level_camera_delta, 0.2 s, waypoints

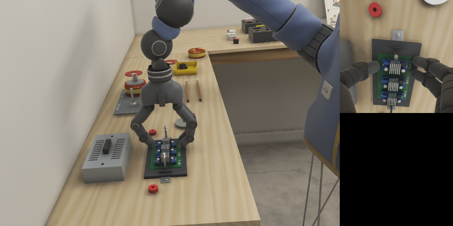R -50 467 879, 0 100 0, 100 0 1, 65, tips 0 -45 167, 15 42 172, -15 43 172. Camera 494, -4 40 92, 100 9 0

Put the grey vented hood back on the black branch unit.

R501466500496500500499t500501504i500501502m500501502
